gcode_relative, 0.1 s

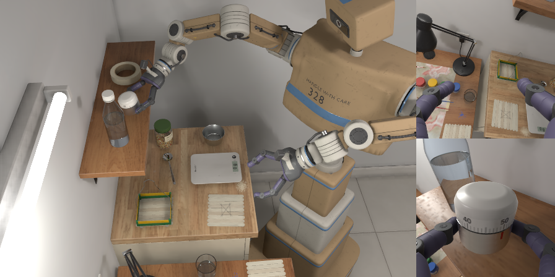R 588 -473 1393, 92 3 -39, -3 -99 -14, 55, tips 0 -37 146, 0 34 146. L 549 15 1378, 49 -61 -62, -60 -75 27, 76, tips 0 47 146, 0 -46 147. Camera 1166 430 2322, -50 -48 -73, -68 74 -2

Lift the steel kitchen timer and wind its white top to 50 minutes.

T1 G91 G1 X12.6 Y-5.4 Z-5.9 A-2.1 B-2.1 C0.5 S40.1
T2 G91 G1 X0.7 Y0.2 Z-0.3 A0.0 B0.0 C0.0 S76.7
